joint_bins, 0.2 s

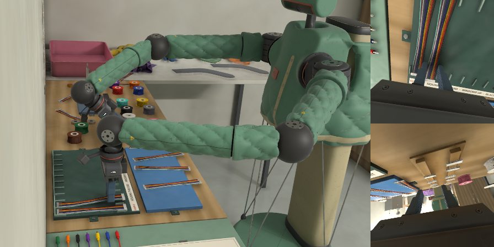R joints 88 14 -101 63 -47 110 -125, 802 25 846, -77 3 -64, -4 -100 0, 46. L joints 82 52 -84 76 85 -88 24, 912 481 814, 0 0 -100, 0 -100 0, 26. Torso joints 554. Base. Camera 1077 1688 1545, -28 -89 -37, -96 26 9

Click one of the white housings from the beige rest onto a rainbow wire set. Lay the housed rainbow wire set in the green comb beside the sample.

128 128 128 128 128 128 128 106 125 132 129 136 123 139 132 37 128 128 128 128
